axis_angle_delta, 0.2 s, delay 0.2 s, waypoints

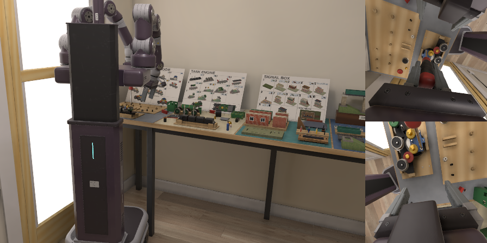R 368 -147 113, 9 29 -95, 96 -28 0, 94. L 408 -32 206, -1 0 -100, -98 19 1, 30. Base. Camera -1618 -545 507, 96 8 -26, 9 -100 3

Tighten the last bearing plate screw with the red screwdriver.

right position: 0.1 0.0 0.0
left position: 0.0 0.0 0.0; rotation: 0.21 0.13 0.97 1.0; gripper: 2.1
base: 0.0 0.0 0.0
